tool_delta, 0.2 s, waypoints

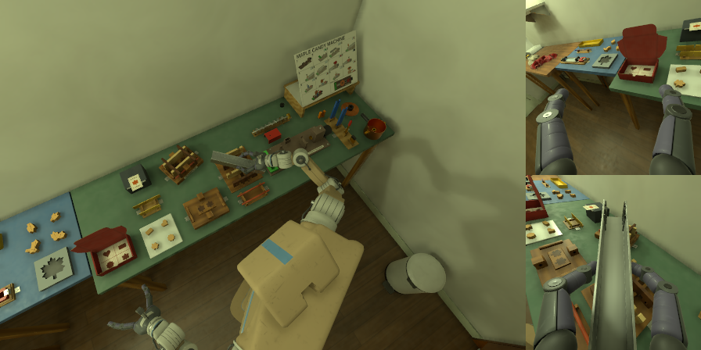R -104 1106 621, -90 41 17, 15 -7 99, 39, tips 0 -27 145, 0 28 146. L -485 1063 -6, -84 37 40, 51 28 82, 126, tips 0 75 146, 0 -74 147. Base. Camera 1303, 1 89 45, 100 -1 0

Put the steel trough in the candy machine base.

R500501499500500500485t500532486i500453475 L500501499500500500500t500500500i500500500 B484473510
